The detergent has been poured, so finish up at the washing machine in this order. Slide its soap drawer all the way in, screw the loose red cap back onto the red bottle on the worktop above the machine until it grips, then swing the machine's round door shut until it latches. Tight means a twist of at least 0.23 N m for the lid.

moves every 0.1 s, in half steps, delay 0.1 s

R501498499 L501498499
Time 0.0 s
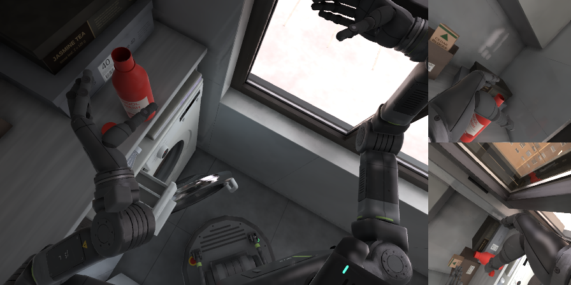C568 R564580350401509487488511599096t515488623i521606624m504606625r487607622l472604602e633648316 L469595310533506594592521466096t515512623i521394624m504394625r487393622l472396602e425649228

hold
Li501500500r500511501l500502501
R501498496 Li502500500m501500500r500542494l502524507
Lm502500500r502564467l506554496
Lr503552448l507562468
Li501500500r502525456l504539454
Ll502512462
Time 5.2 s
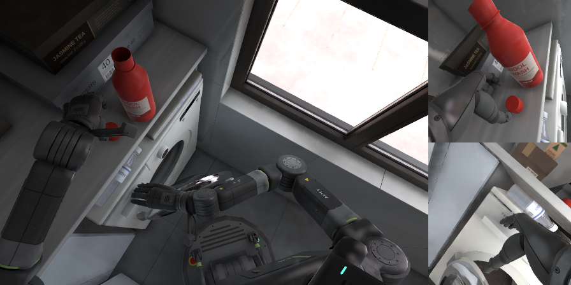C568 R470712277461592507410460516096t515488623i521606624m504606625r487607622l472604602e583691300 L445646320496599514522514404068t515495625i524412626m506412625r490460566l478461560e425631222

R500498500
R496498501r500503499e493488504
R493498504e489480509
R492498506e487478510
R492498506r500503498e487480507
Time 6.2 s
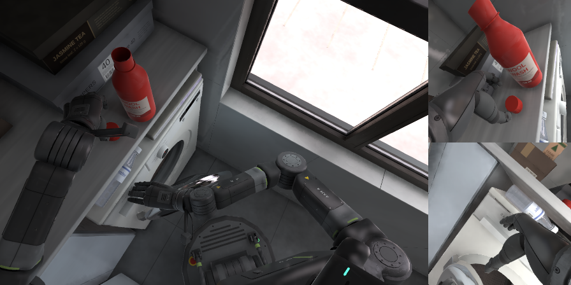C568 R467711278460591508410459517096t515488623i521606624m504604626r489601622l472603603e581687301 L445646319497599514522514404068t515495625i524412626m506412625r490460566l478461560e425631222

R483502512m500503500r498513496l499502499
R482504513m500505499r497515496l499504498
R499500501500500500500
R500502503499498496500m499508499r496520495l498506497
Rm499507499r496519494
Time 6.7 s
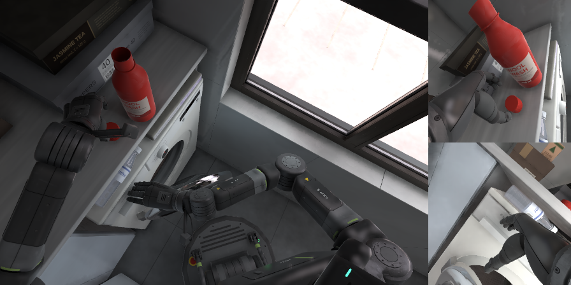C568 R467711278458591509411457517096t515488623i521606624m504605625r488601623l472604602e580688300 L445646319497599514522514404068t515495625i524412626m506412625r490460566l478461560e425631221

R496500507499498496500r497520493
Rr497520493
Rm499506499r497521492l500501499
Rr497522492 L499500501t500499500i500501500m501502500
R499502504499498496500 L499508501t500497500l501500500
R508500500m499506498r497523491 L500520500t500490500i500504500m500505500r500500498l501500498
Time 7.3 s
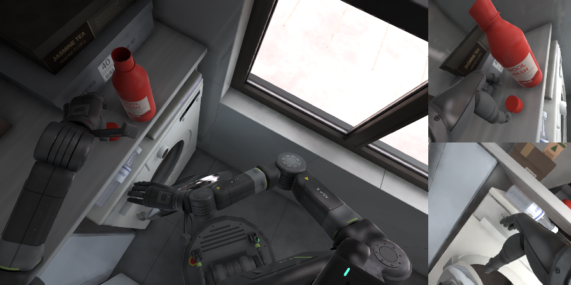C568 R467711278460591508410459517096t515488623i521606624m504606626r488602623l472605601e580687301 L445646319497599514522514404068t515495625i524412626m506412625r490460566l478461560e425631222

R527496490r497523491l500499501 L500536500t500499500i500499500m500501500r500500501l501500500
R545486477m500499500 L501548499t500501500i500501500r500500501
R556476471m501496501 L504548499r500500501l500500501
R558470469m501495501r501495502 L506540497
R545472477r502487506 L506530497
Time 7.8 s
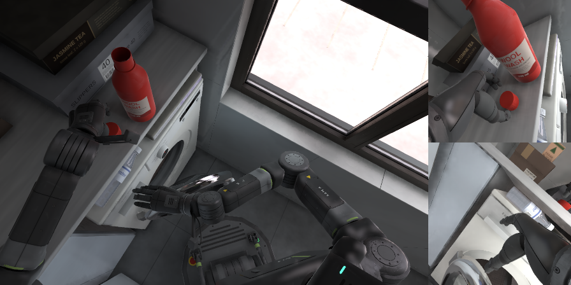C568 R474709274461592507410460517096t515488623i521606624m504610625r485625614l472605602e585688303 L444656319497599514522514404063t515492625i523414626m506415625r490460566l479461560e424635219

R529480484r503485507 L503524497t500499500i500501500m500502500
R515488493r502488504 L501516499t500493500i500506500m500507500
R506494497r501493502 Lt500489500i500511500m500512500
Re497492503 Lt500489500i500511500m500512500
L504496499t500489500i500511500m500507500
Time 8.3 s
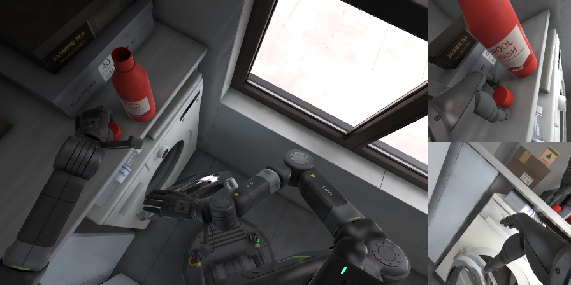C568 R481705270461592507410461517096t515488623i521606624m504606625r488608621l472605602e588688304 L445662319497599514522514404052t515487625i523420626m506421625r490460566l479461560e423637218

Lt500497500i500506500m500505500
Lt500495499i500503499m500503499l500500499
Lt501485497i499507498m500508498r500500497l500500497
Lt502474493i499511497m499511496l501500497
Li499512497r500500497
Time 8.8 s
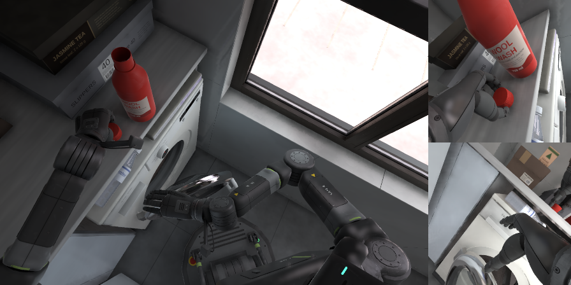C568 R481705270461592507410461517096t515488623i521606624m504606625r488607621l472605602e588687304 L445662319497599514522514404040t515482625i524427625m506428625r490460565l478461559e423637218

Lt503474493i498515497m499513496r500500497l501499497
hold
Lm500513496r500500497
Lt502474493r500500497l500500498
hold
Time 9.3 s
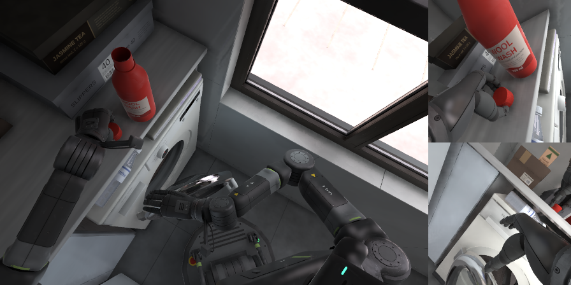C568 R481705270461592507410461517096t515488623i521606624m504606625r488607621l472605602e588687304 L445662319497599514522514404037t516481624i523427625m505429625r490460560l479460555e423637218

Lr500499497l500500498
R504496499 L504494499
hold
R504496499 Lt501474493r500499499l500499499
hold
hold
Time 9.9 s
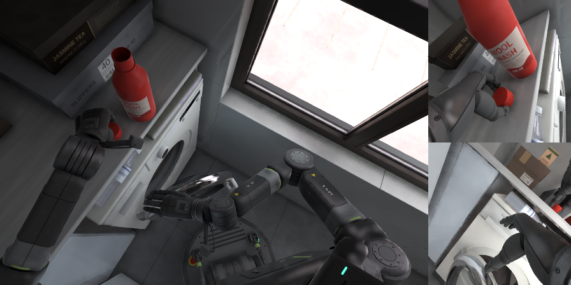C568 R481705270461592507410461517096t515488623i521606624m504606625r488607621l472605602e588687304 L445661319497599514522514404037t515481624i523427625m506429625r490459557l479460552e423637218

R503488508497504503500 L501488496500498500500r499499499l500499499
R506474520492508506500 L500476494500496500500
R512454539482514510500 L497454492500492500500
R515438556473520516500 L496434490500486500500
R518422576468528522500 L496410490500482500500t502475494i499514497m501511497r500499500e509464514
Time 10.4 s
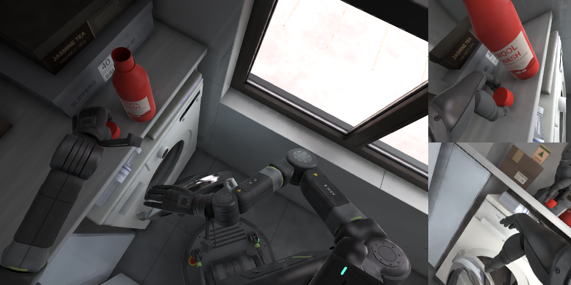C568 R482700274458591503412459524096t515488623i521606624m504606625r488607621l472605602e591687305 L444657318497599513525514404037t515481624i523427625m506429625r490458556l478458551e424636219

R521414585464530523500e535500509 L498396493500480500500e513452524
R521412587462532525500e531496508 L503388497500478500500
R520410589461532526500 L507386501500476500500
R521412587461532526500 L509386503499476501500t502477494i498513497m499511496
R521412587462532527500 L507386504499478501500
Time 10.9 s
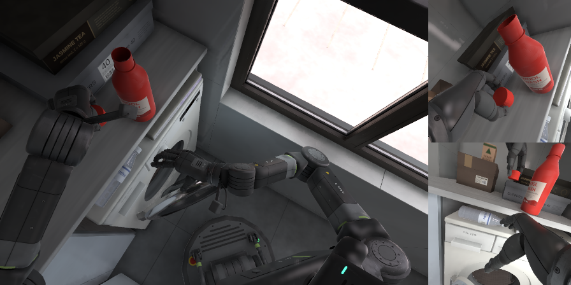C568 R486678295439579489433456559096t515488623i521606624m504606625r488607621l472605602e600687307 L444631318495599513542514411038t515481624i524427625m507429625r490457556l478458551e428624226

R521414585464532526500 L507386504501478501500
R518416585462532527500e494490506 L510386507501476501500e550428540
R515418582462532527500e499472516 L521390515501474501500t502475494i498514497e564422546
R514420580462530527500e503458523 L534402531499472501500e579424557
R510424576464530529500e497454523 L552432550499472501500e587438568
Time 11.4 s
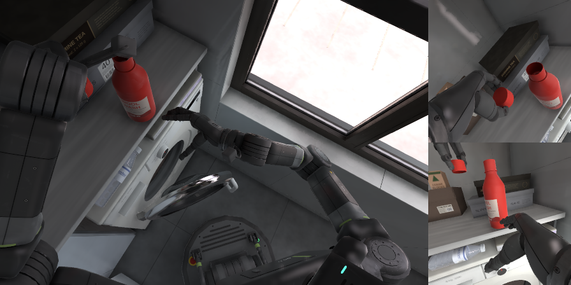C568 R490656318419557486463470588096t515488623i521606624m504606625r488607621l472605602e601685308 L446603320492599511561514422038t515481624i524427625m506429625r490457556l478458551e440606238

R502430575464530529500e492454520 L563462567501472501500e592454572
R492440565466528526500e475466512 L563486567501478501500
R487450551471522522500e462480502 L552498553501484501500
R485466533479516516500e465492496 L536502535501488501500
R489478520487512510500 L522500521501492501500
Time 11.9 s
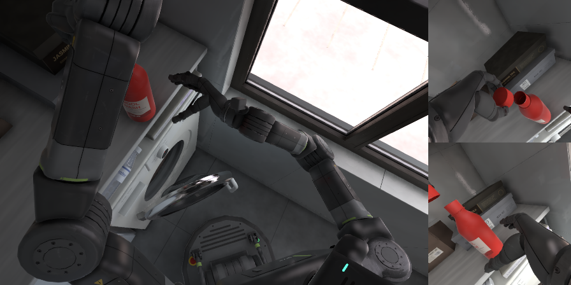C568 R489639337406533493490494599096t515488623i521606624m504606625r488607621l472605602e597675312 L460594335490599508576513436038t515481624i523427625m506429625r490457556l478458551e462595254

R496490507493506504500 L511498508
hold
hold
hold
R490502499 L504504499
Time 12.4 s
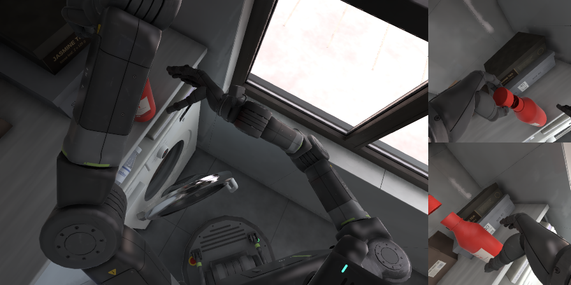C568 R487636339404528496496500600096t515488623i521606624m504606625r488607621l472605602e593675312 L462594338489599509578514439038t515481624i523427625m506429625r490457556l478458551e466594257

R473506499 L507510501
R449512498 L507518504
R432516498e452494487 L506524506
R422520497e455478492 L506524503
R425520497e465462499 L503516500
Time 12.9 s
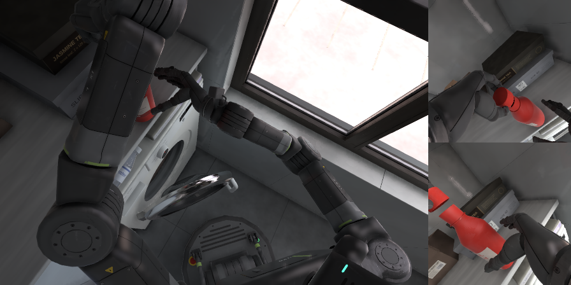C568 R475639340404528495495500600096t515488623i521606624m504606625r488607621l472605602e586674310 L463599339489599509578514439038t515481624i523427625m506429625r490457556l478458551e464596257

R443514498e477460503
R466508498e487466504
R487502499e494482503
R499498499e499494501
Re500498500 L504498499
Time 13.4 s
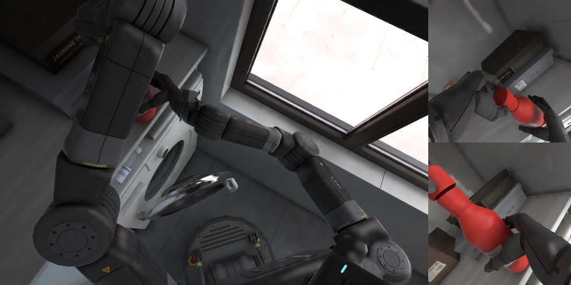C568 R464642340404528496495500600096t515488623i521606624m504606625r488607621l472605602e581666310 L463600339489599509578514439038t515481624i523427625m506429625r490457556l478458551e463597257

hold
hold
Rt500504501m500499500r500496500l500497502 L503498497499500499500
Rt500509503i500497501m500497501 L500500497
Rt500503501i500498501r500498500l500499501 L500502497500500497500
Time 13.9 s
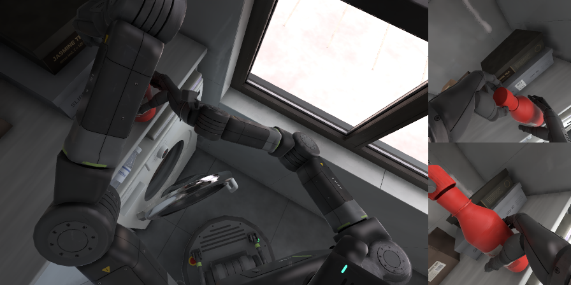C568 R463643340404528496496500600096t515490624i521606624m504606625r488605622l472603603e581666310 L463600339490599508578513439038t515481624i523427625m506429625r490457556l478458551e463597258

Ri500497501m500497500r500499500l500499500 L501506496500500497500
L503508497
L504510499
L504510499
L503508497
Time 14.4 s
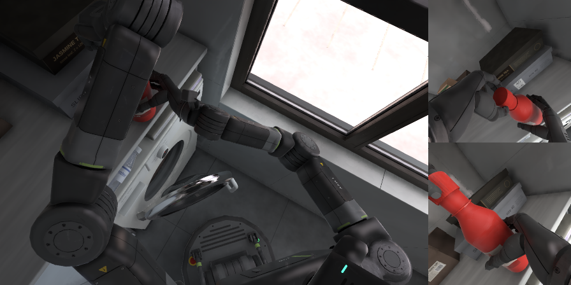C568 R463643340404528496496500600095t515492624i521602626m504602625r488603622l473598605e581666310 L463603339491599508578512439038t515481624i523427625m506429625r490457556l478458551e461599257

Rt500505500i500497500m500494500r500494500l499494503 L503508497
Rt500511500i500492500m500489500r500489500l500489504 L503508497
Rt500511500i500498500m500488500r500488500l500490503 L504508499
Rt500510499i500505498m500488500r500488500l500497501 L503508497
Rt500503501i500503500m499500500r500499500l499505498 L503508497
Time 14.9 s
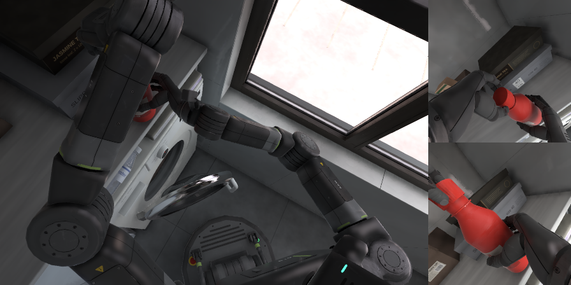C568 R463643340404528496496500600079t515500624i521597626m504593625r488593621l473588609e581666310 L463606339491599508578512439038t515481624i523427625m506429625r490457556l478458551e459600257

Rt500514501i500494501m500499500r500499500 L504510499
Rt501526501i500486503m500497500 L504508499
Rt501527500i500487502m500494500r500496500
Rt501526499i500490501m500491500l500500501 L503502500
hold
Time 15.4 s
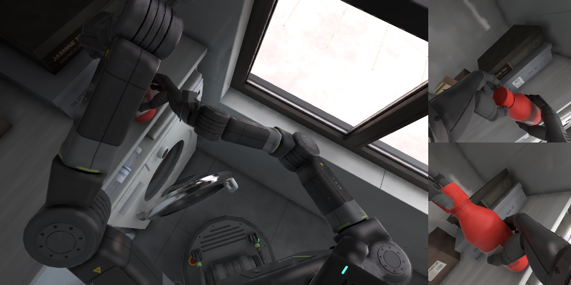C568 R463643339404528496495500600075t515503625i521595627m504593625r487593621l472593607e580666310 L463607339491599508578512439037t514481624i524427625m506429625r490457556l478458551e458601257

Rr500494501
L504502499499506501500
Ri499493500 L503502497499530501500
L501502499500560500500
L499504499499586499500e440534464
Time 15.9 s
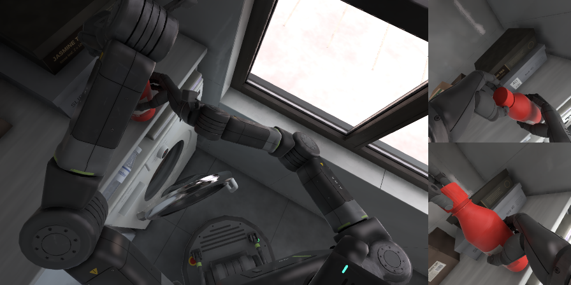C568 R464643340404528496495500600074t515504625i521593627m504592625r487593622l472593608e580666310 L463607339492599509569512428037t515481624i523427625m506430625r490457556l478458551e456602256

L499504499500602500500
L501504499500610500500t501474493i498515497m501511497
L503504500500610500500
R504498501499500501500 L501504501500610500500
L501504501500608500500
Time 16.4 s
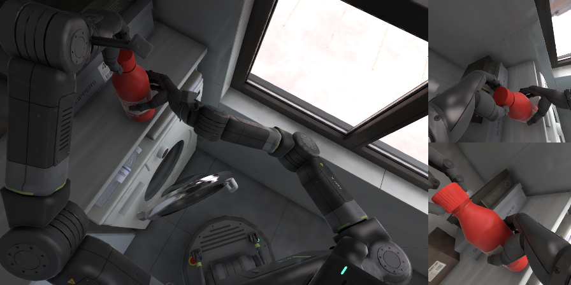C568 R463642339404528496496499600073t515504625i521592626m504592625r487593622l472593608e581666310 L463607339502599512486512402037t515480624i523427626m507429625r490457556l478458551e445611252

L503504500500592500500
L506504500500570500500t501481496i499512498m500509498
L506504497500540500500t500494499i500504499m500503499
L504504496499516501500t500501500i500499500m500499500
Rr500496500 Lt500501500
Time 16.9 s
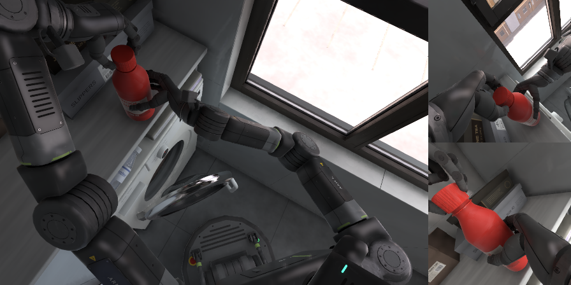C568 R463642340404528496496499600073t515504625i521592626m504592625r487593622l472593608e580666310 L463607340509599509433513427039t515481624i524426626m506428625r490457556l478458551e456610262

Lt500502500i499499500m500499500
Lt500503500i500498500m500499500
L501502499500500500500t500506500i500495500m500494500r500501501l500501501
Lt500507500i500492500m500490500r500502504
Lt500505500i500494499m500490499l501502505
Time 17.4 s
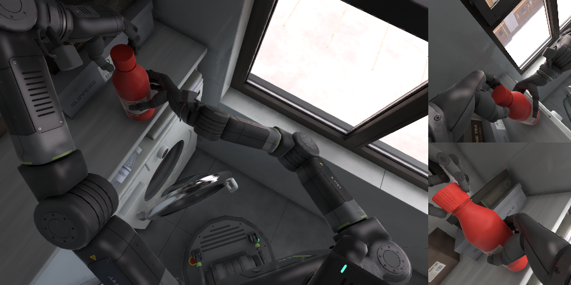C568 R463642340404528496496499600073t516504625i521593626m504593625r487593622l472593608e580666310 L463608340509599509432513428049t515485624i524421626m506422625r490458557l478459551e456610262

L506496497i500498499m500494499r500501507l501501503
Li500501500m501500500l501501506
L506498497501492501500m500502500r500500504
R504498499t499524498m501491499r501495500 L504498499500484500500r500500502l500501504
L503498497500478500500m500501500r500500502e474508481
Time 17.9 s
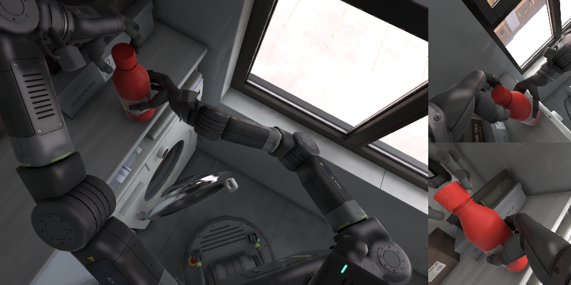C568 R463642340404528496496500600073t516504625i521593626m504593625r487593622l472593608e580666310 L463608340508599509435513425057t515489624i524417625m507416625r490459564l479461558e455610261

L503498497500478500500
L504498496500478500500
Rt497524498i500492501 L506498497500480500500
L504498499500480500500
L504496499500478500500
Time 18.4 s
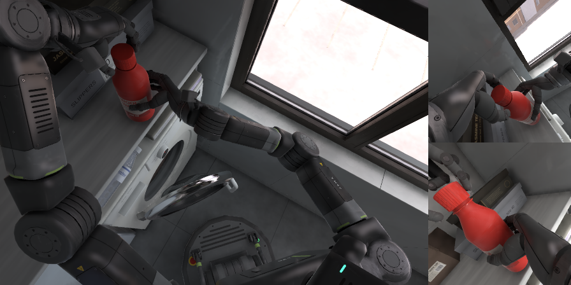C568 R463643340404528496496500600073t516504625i521593626m504592625r488593621l472593608e580666310 L463608339507599510450512414057t515489624i523418626m507417625r490459566l478461559e449612257

L504496499501452501500
L506498497501418501500
L506498494500396500500e488476466
L507496496500390500500
L508494500500390500500
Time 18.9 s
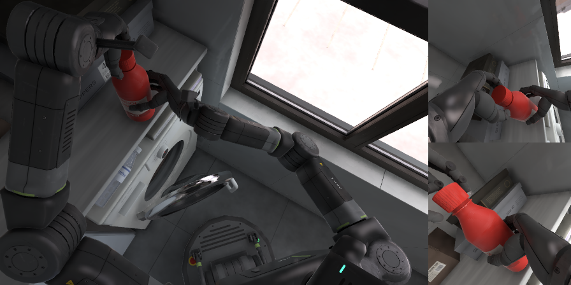C568 R463643340404528496496500600073t515504625i521593626m504592625r488593621l472593608e581666310 L463608339499599512510512401057t515489624i523418626m507417625r490459566l478461559e445611251

L509496503501392499500t500498500i500501500m500501500
L507498501501402501500t500493500i500506500m500506500
L504498499500418500500t500488500i500512500m500512500e564470537
L504496499500448500500t500488500i500512500m500512500
Lt500496500i500502500m499501500l501500500
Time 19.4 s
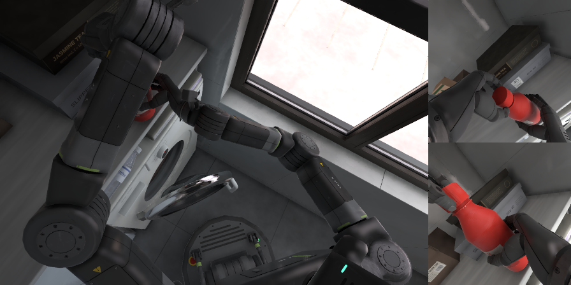C568 R463643340404528496496500600073t515504625i521593626m504592625r488593621l472593608e580666310 L463608339491599508577512437046t515484624i524423626m507423625r490459566l478461559e458601257

L503498497500518500500t502489498i499504499m499501499r500500498l501499498
L501500496499554501500t503478495i499508498m499505498r500500497
L500500497499584499500t503476494i499512497m500509497l501500497
L500498497499604499500t502475493i499516496m500511497r500500497l501500498e436538463
L501498499500614500500i499517496m500511497r500500497l500500498
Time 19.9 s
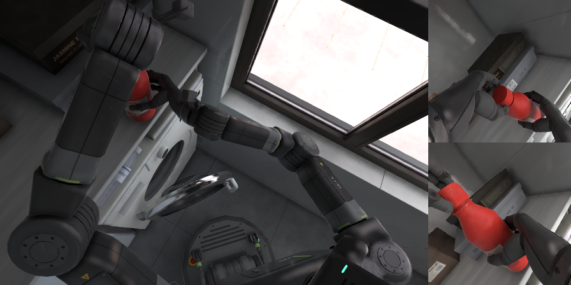C568 R463643340404528496496500600073t515504625i521593626m504592625r488593621l472593608e580666310 L463608339494599510552511416037t515479624i524425626m506427624r490459563l479461557e452604254

L504498499500614500500l500500498
L503500500501614499500r500500497l500500498
L503500500501614499500t502476494i498515497l500499498
L503500500501602501500t502477494m500509498r500499497l500499498
L503500500501582501500t502475493i498516496m500510497r500499497l500499498
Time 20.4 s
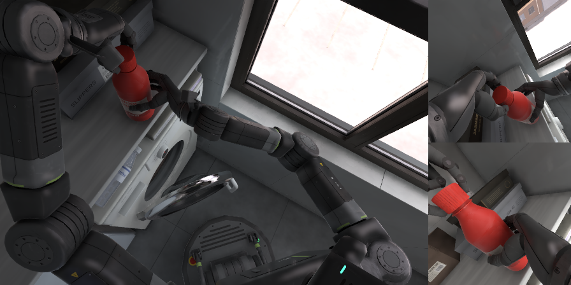C568 R463642339404528496496500600073t514504625i521592626m505592625r488593621l472593608e580666310 L463608339506599510457512411037t515479624i524425625m506428624r490460559l479460554e446613254

Rt500524499i499493501 L504500499501550501500l500499498
Lr500499498
L503498494499504501500l500499499
hold
Rt502525499
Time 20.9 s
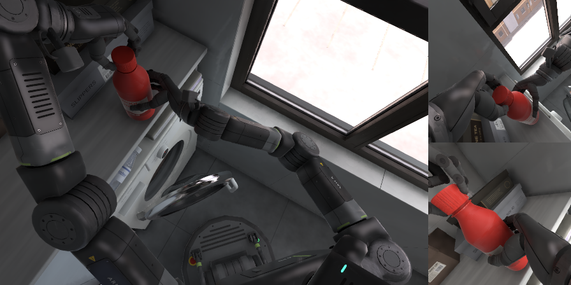C568 R464642340404528496496499600074t514503625i521592627m505592625r488593621l472593608e581666310 L463608339509599509432512428037t515479624i524425625m506428624r490458556l478458551e455610261

Lt501484496i499510498m500507498r500499500
Lt500496500i500502500m500502500r500499500
Lt500501500i500499500m500499500r500501500
Lt500501500i500499500m500499500r500501500
L503500497t500501500i500498500m500498500
Lt500502500i500498500m500498500
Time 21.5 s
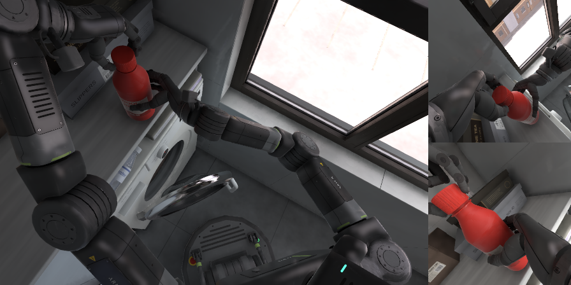C568 R464642340404528496496499600074t514504625i521593627m505592625r488593621l472593608e581666310 L463608339509599509432512428041t514481624i524423625m506426625r490458556l478458551e456610261

Lt501508500i500494500m500493500r500501502l500501502
Rt502524499m499492500r499494501 Li500493500m500491500r500502503l500501503
Li500496500m500491500r500501506l501503504
Li499500500m500498500l501502504
L504496499500492500500t500501500i500501500r500500503l500501502
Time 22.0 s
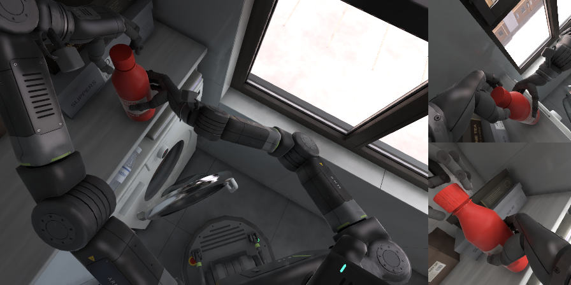C568 R463643340404528496496500600074t516504625i521593627m504592625r487593622l472593608e580666310 L463608339509599508432512428057t515488624i524416626m506415625r490460561l478460555e455610261

Rr501496500 L504498499500468500500i500501500r500500502l500500502e463512472
L503498497501444501500r500500502
L503498494501424501500l501500502
Rt499524499r500496500 L506496497500406500500r500500502
L508496500501394499500l500500502
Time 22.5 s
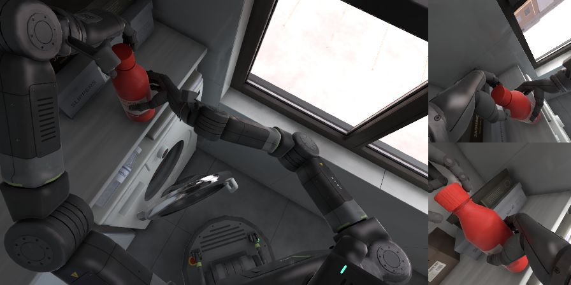C568 R463643339404528496496500600074t517504625i521593627m504592625r488592622l472593608e581666310 L463608339503599511469512406056t515489624i524417626m506417625r490460564l479461558e446613254

L508498500501390499500r500500502e510466484
Rt498524499m501492500 L508498500501388499500l500500501
L506496500501390501500t500499500
L506496500501400501500t500494500i500506500m500506500
L506496500500418500500t500488500i500512500m500511500e567466537
